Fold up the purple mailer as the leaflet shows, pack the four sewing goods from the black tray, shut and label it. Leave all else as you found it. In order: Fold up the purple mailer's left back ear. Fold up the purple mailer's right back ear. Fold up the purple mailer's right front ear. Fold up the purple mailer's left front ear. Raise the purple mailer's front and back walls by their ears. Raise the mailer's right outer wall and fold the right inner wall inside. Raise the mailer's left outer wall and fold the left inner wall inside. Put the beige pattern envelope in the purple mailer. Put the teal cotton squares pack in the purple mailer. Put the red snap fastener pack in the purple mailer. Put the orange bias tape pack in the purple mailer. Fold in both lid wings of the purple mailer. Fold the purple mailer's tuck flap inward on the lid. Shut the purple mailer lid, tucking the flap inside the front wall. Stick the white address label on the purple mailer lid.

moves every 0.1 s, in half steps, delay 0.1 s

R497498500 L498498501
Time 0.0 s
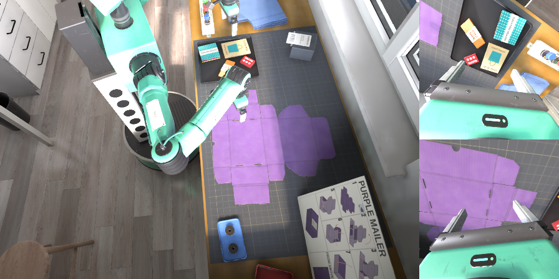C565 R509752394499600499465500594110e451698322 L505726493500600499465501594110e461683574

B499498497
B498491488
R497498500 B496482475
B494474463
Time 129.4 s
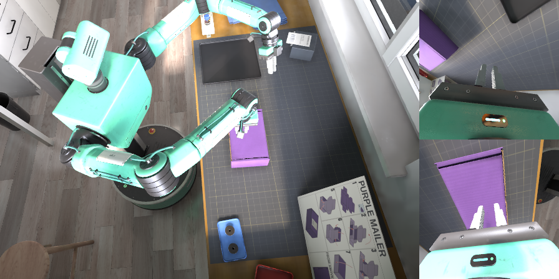C565 R514745364499600500400499497024e447676300 L552748444516590459571519568014e473713525

R571442442500500500494e514510527 L515494583527528460505
R553454456 L515492583527528458500
R534470469 L515492583525528458500
R515484485 L515492583525528460500
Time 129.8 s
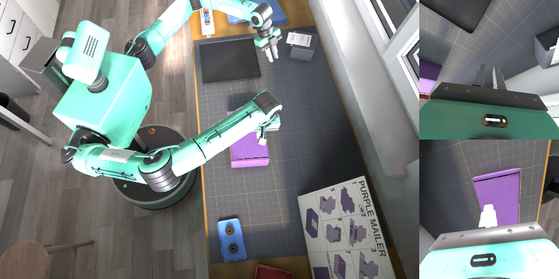C565 R528735353499600501400499497000e449678304 L555748459533589469583488554019e463714533

R504494496 L515492583525528460505
L515492581527528458500
L515492581527528458500
L515490579525528460500
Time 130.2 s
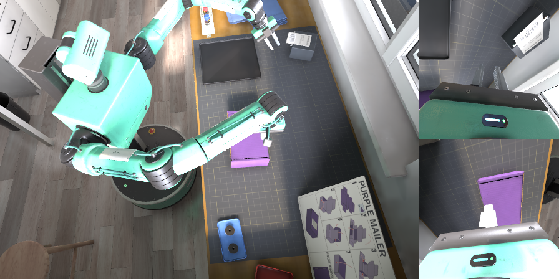C565 R532732351499600500400499497000e450678305 L560747480556579477582450528024e450717540

L515490579525528460505
L514490577525528458500
L520492571523526460500
L532502550517520464500
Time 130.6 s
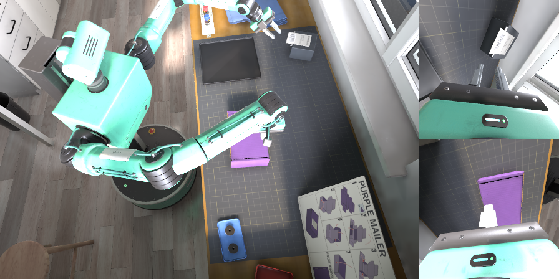C565 R532732351499600500400499497000e450678305 L563745497574564477566424500029e438719546

L546510526512514471500
L547514504504506480500
L536512493501502488500
L518506495
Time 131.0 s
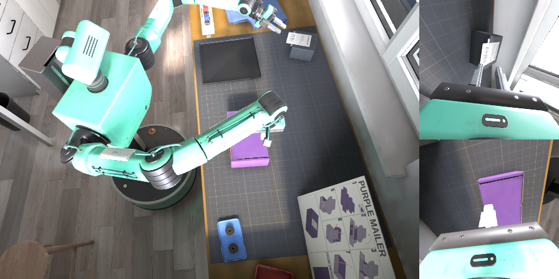C565 R532732351499600500400499497000e450678305 L572747504583549473547413487029e438719546

hold
hold
hold
L500526502497500492500
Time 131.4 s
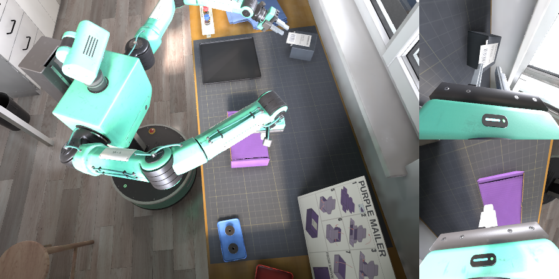C565 R532732351499600500400499497000e450678305 L575748504584547473545412487029e439719545

L502550506495500486497
L510544503495498490500
L520522494498498496494
L527504488
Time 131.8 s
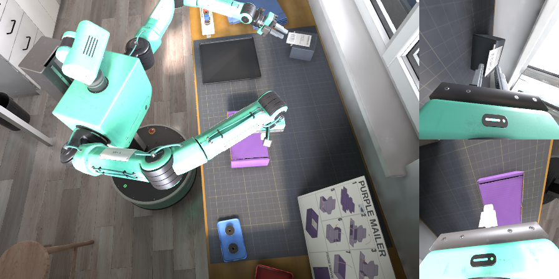C565 R532732351499600500400499497000e450678305 L576756505587541473540409489026e440719545

L527498488
L515494493
hold
hold
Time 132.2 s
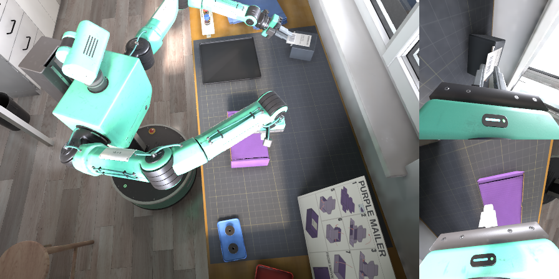C565 R532732351499600500400499497000e450678305 L582757503587541473540409490020e445720543

L496496498502500500480
hold
hold
hold
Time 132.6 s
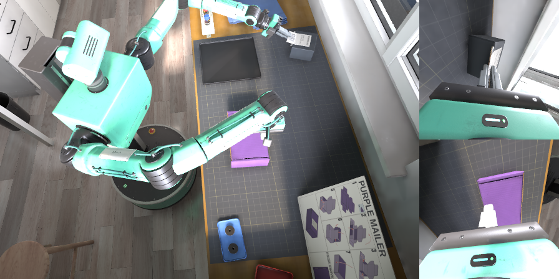C565 R532732351499600500400499497000e450678305 L582756503587541473539409489001e445720543

hold
hold
L492498501
L488490501
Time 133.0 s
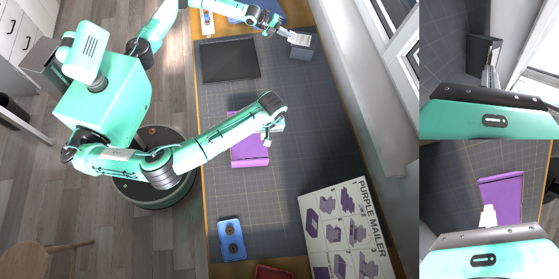C565 R532732351499600500400499497000e450678305 L582756503588540473538408489000e445720543

L476472504
L466452505
L460448497498500500500
L457452486
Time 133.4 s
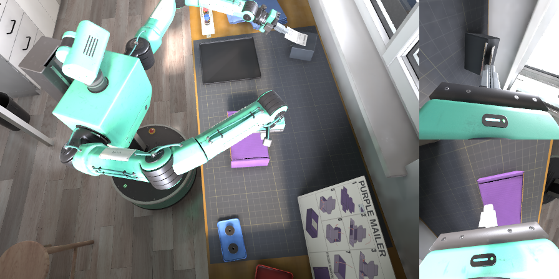C565 R532732351499600500400499497000e450678305 L578751504587541473539409489000e441719544

Re504506506 L452462456500500498500e473506508
L448472426500500496500
L446482404498498496500
L445490394498498496500
